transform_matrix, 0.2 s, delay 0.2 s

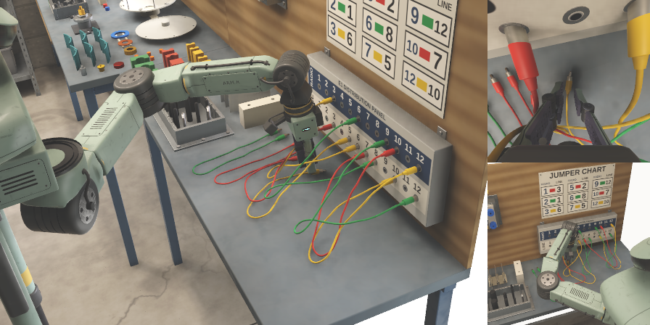R 785 18 37, 13 -4 -99, -29 -96 0, 19. Base. Camera 177 -955 829, 34 75 -56, 88 -46 -9
matrix: 0.949 -0.289 0.129 0.785 -0.287 -0.957 -0.035 0.018 0.134 -0.004 -0.991 0.037; gripper: 0.019
base: 0.000 0.000 0.000

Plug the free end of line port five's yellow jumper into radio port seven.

matrix: 0.948 -0.290 0.129 0.786 -0.288 -0.957 -0.035 0.018 0.134 -0.004 -0.991 0.033
